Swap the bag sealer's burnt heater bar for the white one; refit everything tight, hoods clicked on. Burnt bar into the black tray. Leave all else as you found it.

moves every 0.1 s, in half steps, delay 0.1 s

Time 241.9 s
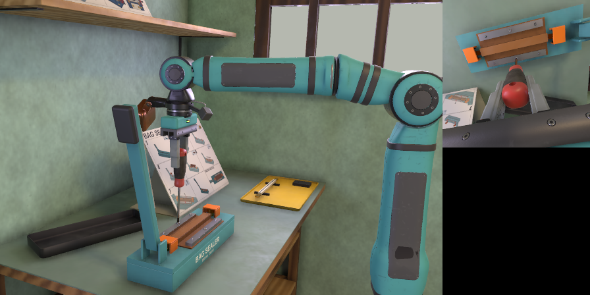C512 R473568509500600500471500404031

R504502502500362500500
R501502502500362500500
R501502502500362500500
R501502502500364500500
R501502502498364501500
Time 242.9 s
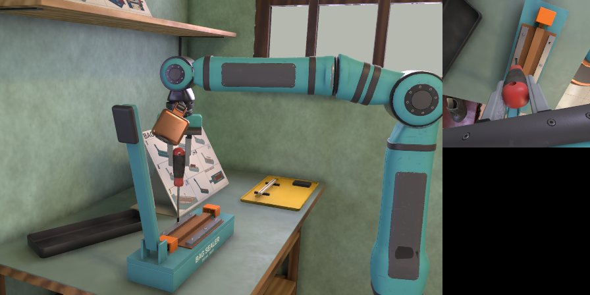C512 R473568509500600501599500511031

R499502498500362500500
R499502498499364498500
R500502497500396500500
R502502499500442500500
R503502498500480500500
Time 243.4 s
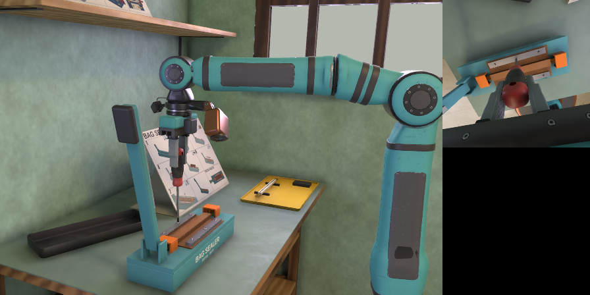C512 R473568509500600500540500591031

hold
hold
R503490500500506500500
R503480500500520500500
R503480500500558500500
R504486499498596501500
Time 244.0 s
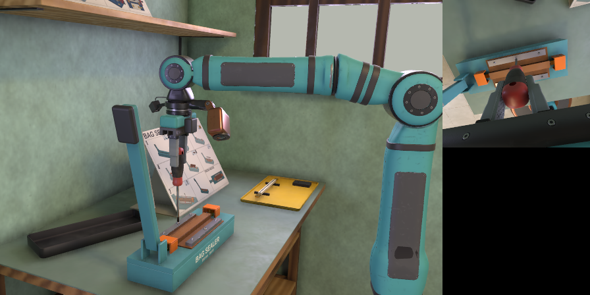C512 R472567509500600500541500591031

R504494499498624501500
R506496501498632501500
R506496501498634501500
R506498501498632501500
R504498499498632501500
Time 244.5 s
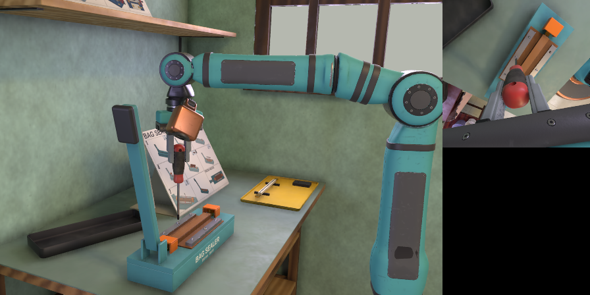C512 R473565509500600500596500528031

R504498499500634500500
R503496498500634500500
R503496498501634502500
R503496498501632502500
R504498499501634502500
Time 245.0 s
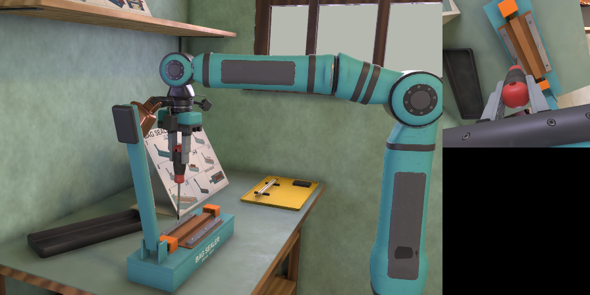C512 R473565509500600500574500433031

R503498498500634500500
R502498499500634500500
R500496497500632500500
R502496499501632502500
R502496499501632502500
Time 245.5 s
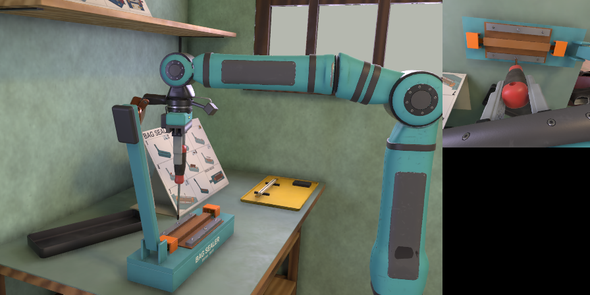C512 R473566509500600500481500402031

R502498499500634500500
R502498499500634500500
R500498500500634500500
R502496499500634500500
R500496500500634500500
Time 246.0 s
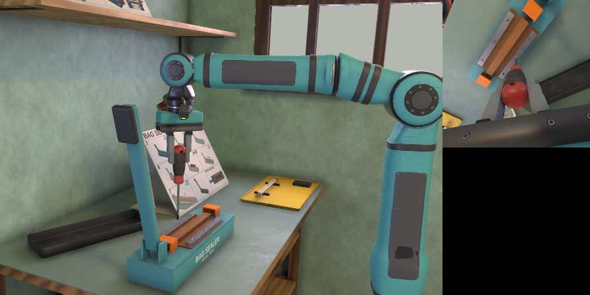C512 R473566509499600500406499465031

R500498500499628498500
R500508500499592498500
R503518500499542498500
R503516500500472500500
R504508499500416500500
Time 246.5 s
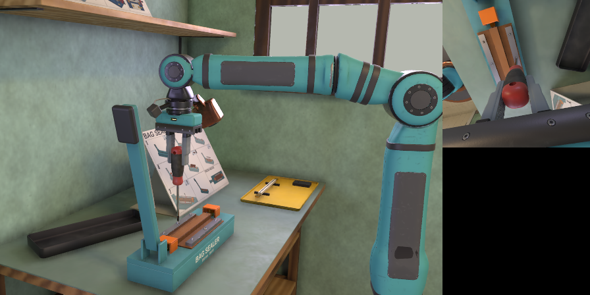C512 R473567509500600500410500543031

R504502499500378500500
R504502499500366500500
R504502499500364500500
R504502499501364502500
R504502499501362502500
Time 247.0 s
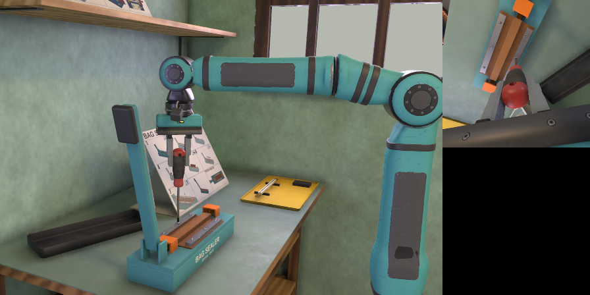C512 R473568509500600500406500465031

R506502501500362500500
R504502502500362500500
R504502502500364500500
R504502502500364500500
R502502503500364500500
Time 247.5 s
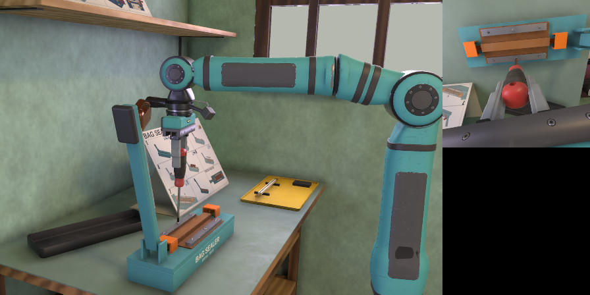C512 R473568509500600501483501401031

R502502503500362500500
R501502502500362500500
R501502502500362500500
R501502502500364500500
R501502502499364498500
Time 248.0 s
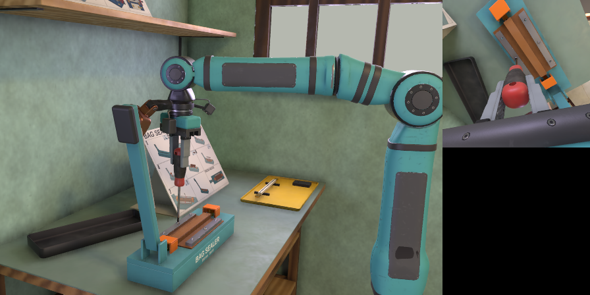C512 R473568509500600501576501436031

R501502502499364498500
R500502500499362498500
R500502500499362498500
R500502500500362500500
R500502500500364500500
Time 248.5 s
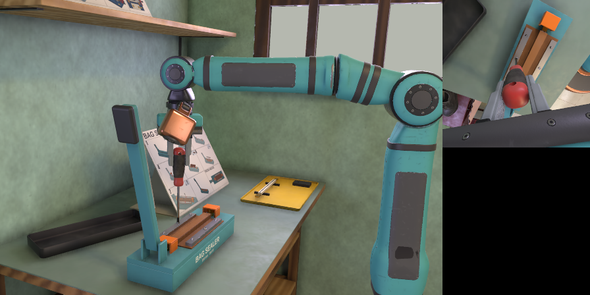C512 R473568509500600501597500523031

R502502499500366500500
R500492497500406500500
R502482499500462500500
R502478499500534500500
R503484500500586500500
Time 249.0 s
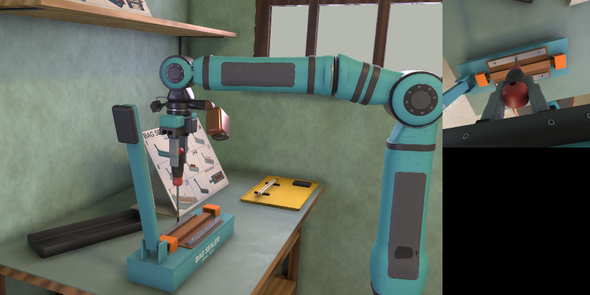C512 R472567509500600500541500591031

R506492501500618500500
R506498501498630501500
R506498501498632501500
R504498499498634501500
R504496499498634501500
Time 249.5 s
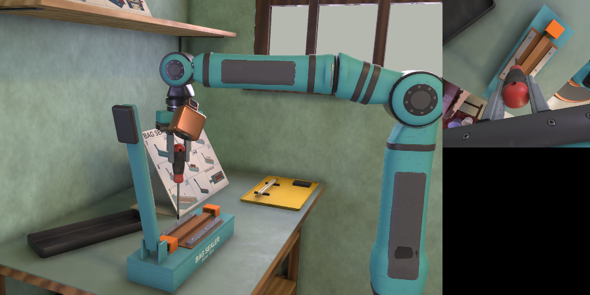C512 R473565509500600500595500533031

R504496499500634500500
R504496499500632500500
R503498498501632502500
R503498498501634502500
R503496498501634502500
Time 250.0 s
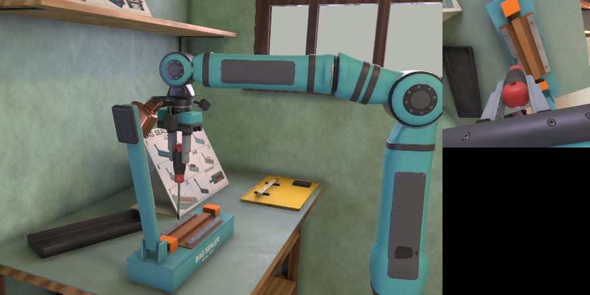C512 R473565509501600500577500436031

R503496498498634501500
R503498498498632501500
R503498498500634500500
R502498499502634499500
R502496499502634499500
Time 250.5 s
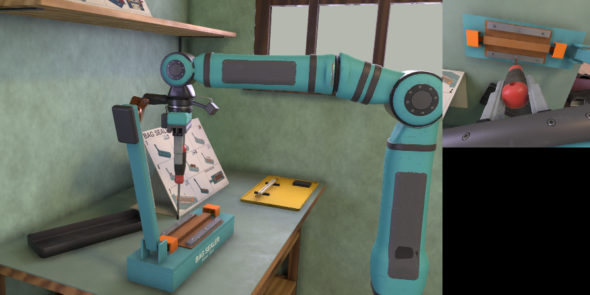C512 R473565509500600499496499400031

R502496499500632500500
R502496499500632500500
R500498500500634500500
R500498500500634500500
R500498500500634500500
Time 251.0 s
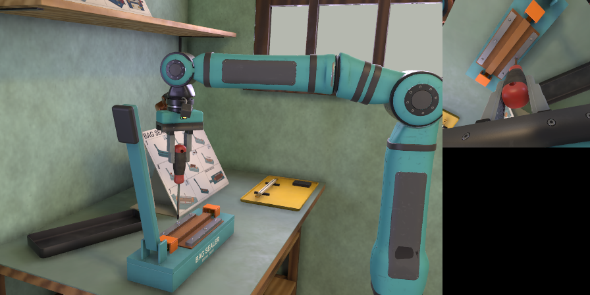C512 R473565509500600500408499461031

R500496500500632500500
R500498500500600500500
R500498500499556498500
R503498500
hold
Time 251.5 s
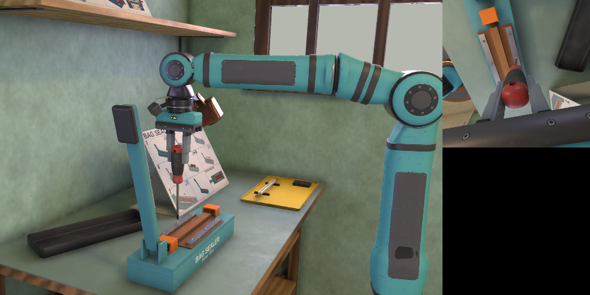C512 R472565509499600500410499543031

hold
R504506499
R502516499501492502500
R503516498501454502500
R504508499501410502500
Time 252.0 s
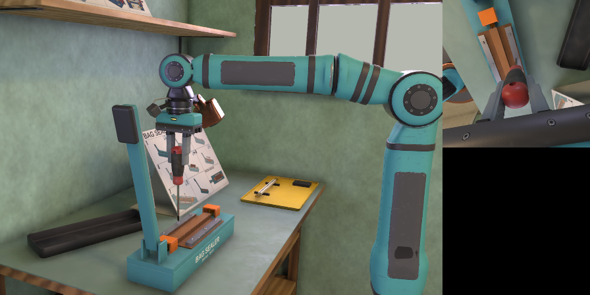C512 R473567509500600500410500544031

R504502499500378500500
R504502499502366499500
R504502499502364499500
R504502499500364500500
R504502502500364500500
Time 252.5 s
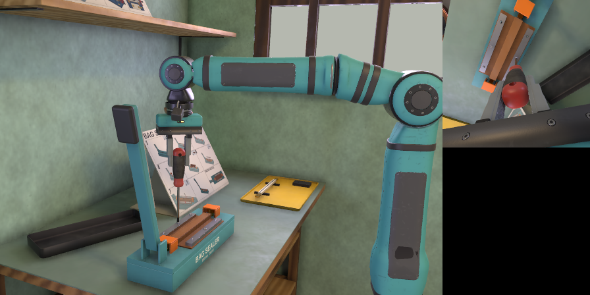C512 R473568508500600500407500463031

R504502502500364500500
R504502502500364500500
R504502502500364500500
R504502502500364500500
R504502502500362500500
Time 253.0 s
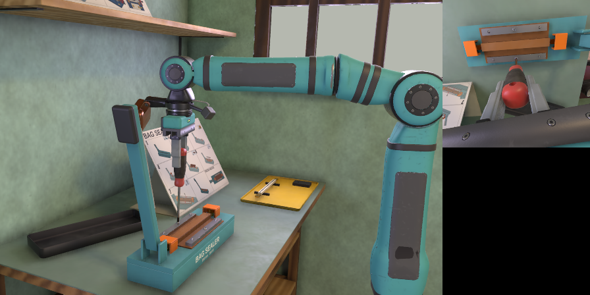C512 R473567509500600500485501401031

R502502503500362500500
R501502502500364500500
R501502502500364500500
R501502502500364500500
R501502502500364500500
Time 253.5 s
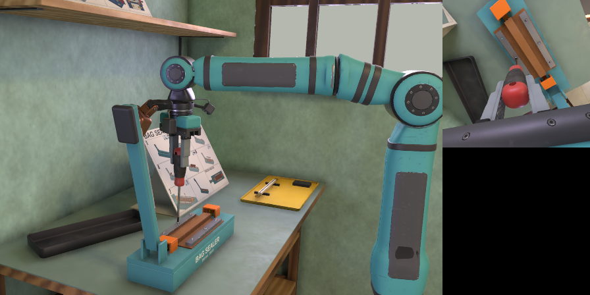C512 R473567509500600501571501429031

R498502501499364498500
R498502501499364498500
R500502500499362498500
R500502500500364500500
R502502499500364500500
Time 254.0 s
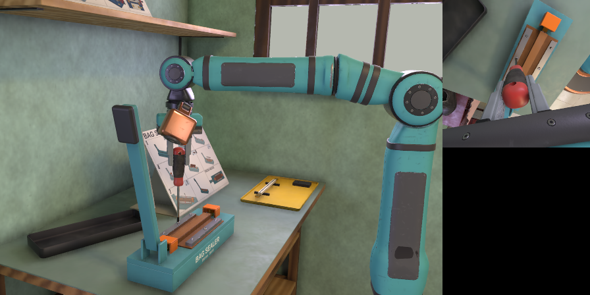C512 R473567509500600501597500525031

R500500497500370500500
R502492499500412500500
R502480499500468500500
R503478500500538500500
R503484500500590500500
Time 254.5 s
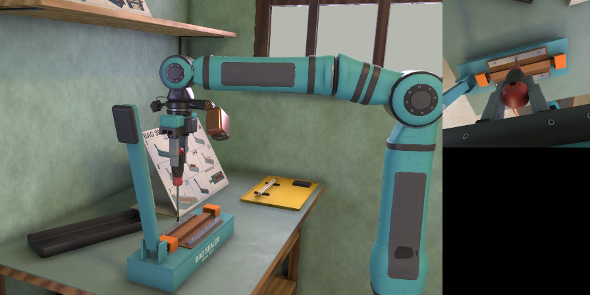C512 R473567509499600500542500591031

R503494500500622500500
R504498499498632501500
R506498501498632501500
R506496501498632501500
R504496499498632501500
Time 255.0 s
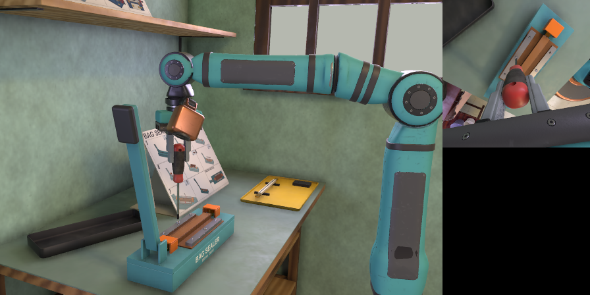C512 R473565509500600501592500540031

R504496499500634503500
R506498498501634502500
R506498498501634502500
R503498498500634500500
R503496498498634501500
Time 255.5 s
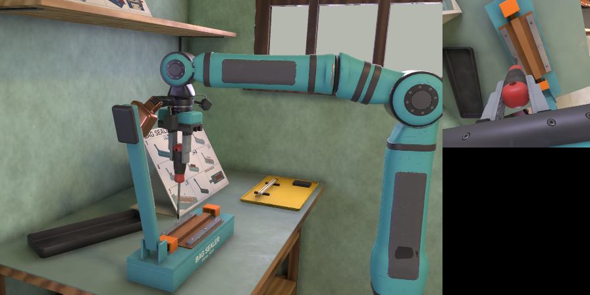C512 R473565509500600500575500434031

R502496499501632502500
R503496498501632502500
R502498499501632502500
R500498497500634500500
R500498497500634500500
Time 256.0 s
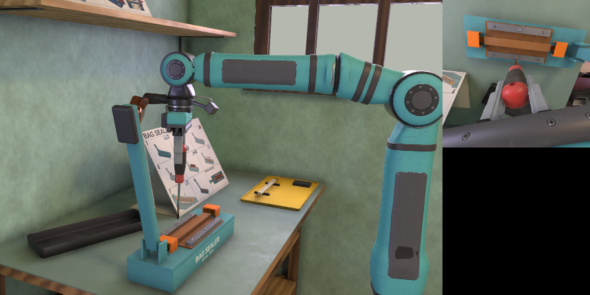C512 R473565509500600500484500401031

R500498497500634500500
R502496499500634500500
R502496499500634500500
R500496500500632500500
R500498500500632500500
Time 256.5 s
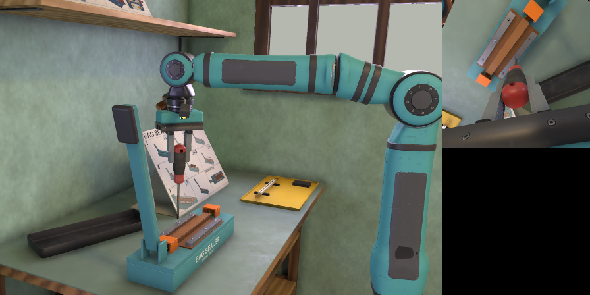C512 R473565508500600500411500454031

R501498502500630500500
R501506502500598500500
R503516500500550500500
R502516499500478500500
R503510498500420500500
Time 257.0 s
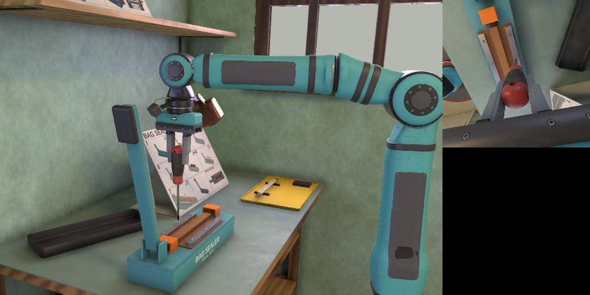C512 R473566509500600501409499542031

R504502499500380500500
R504502499500366500500
R506502501500364500500
R504502499502364499500
R506502501502364499500
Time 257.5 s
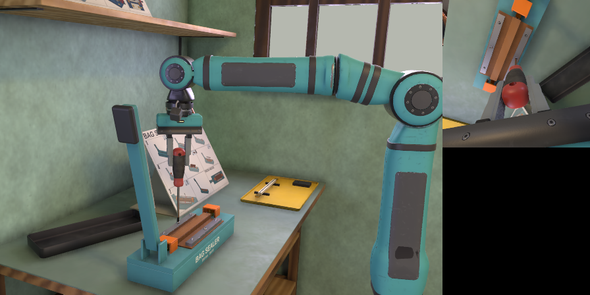C512 R473567508500600500406500467031

R504502502502362499500
R504502502500362500500
R504502502500362500500
R504502502500364500500
R504502502500364500500
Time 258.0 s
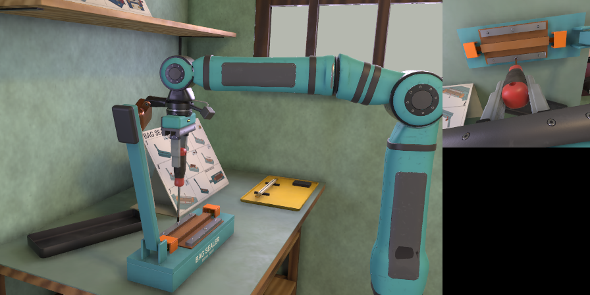C512 R473567509500600500481500402031

R502502503500364500500
R502502503500362500500
R501502502500362500500
R501502502500362500500
R501502502500364500500
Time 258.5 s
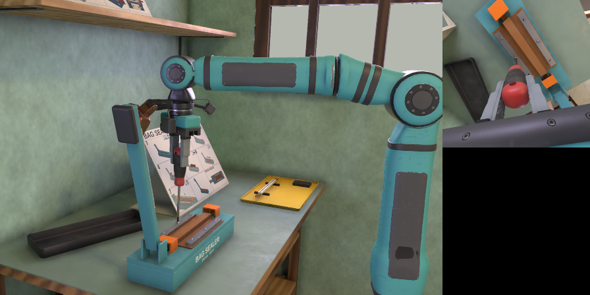C512 R473567509500600500575501434031

R501502502500364500500
R500502500500362500500
R500502500502362499500
R500502500502362499500
R500502500500364497500
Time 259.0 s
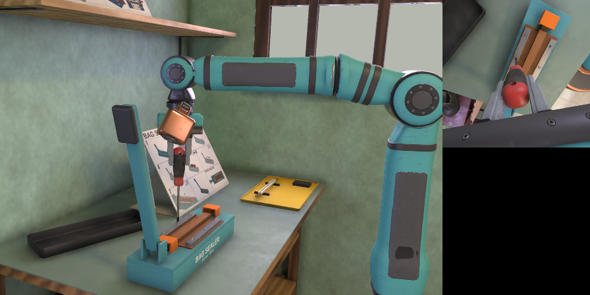C512 R473567509499600501595500531031

R500502500499364498500
R500502500499396498500
R502502499500440500500
hold
hold
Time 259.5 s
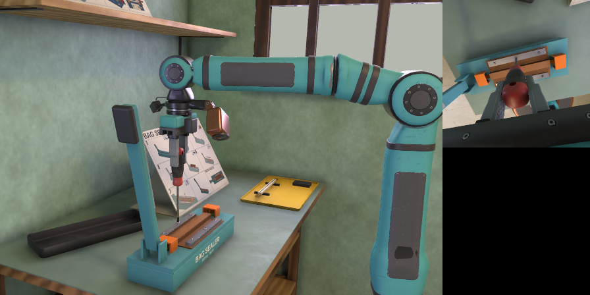C512 R473567509500600500538500592031

hold
R503496500500504500500
R504490499500512500500
R507482500500538500500
R510476498500566500500
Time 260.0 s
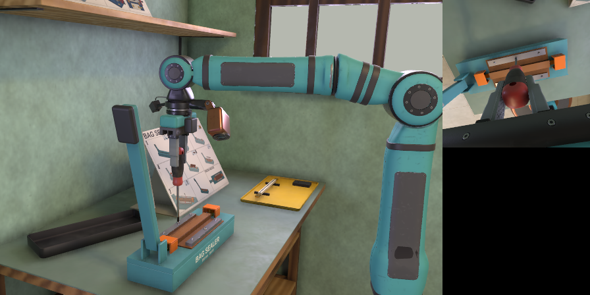C512 R473567509500600501539500592031

R515478497498598501500
R519484496498620501500
R520488498498632501500
R519490496498636501500
R519490496500634503500
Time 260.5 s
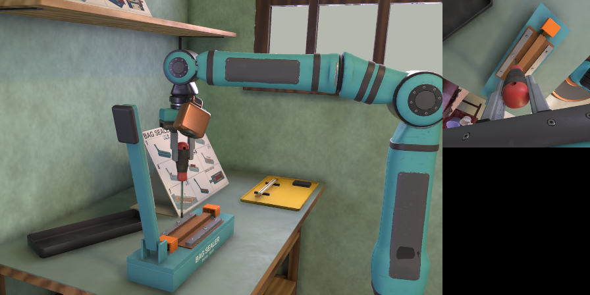C512 R476564509500600500594500533031

R520490493501632502500
R521490495501630502500
R518492495500630500500
R518494495498628501500
R520494493500628503500
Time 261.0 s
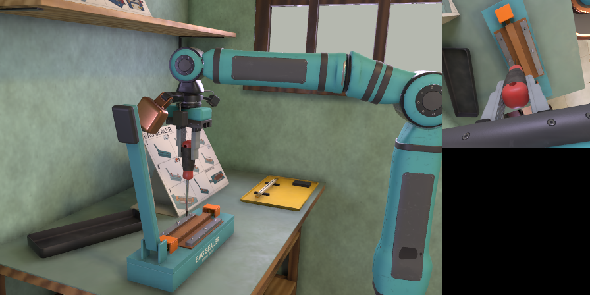C512 R479562508500600500578500438031

R520496493500628503500
R520496493501630502500
R518498495500630500500
R518498495500630500500
R518498495500630500500
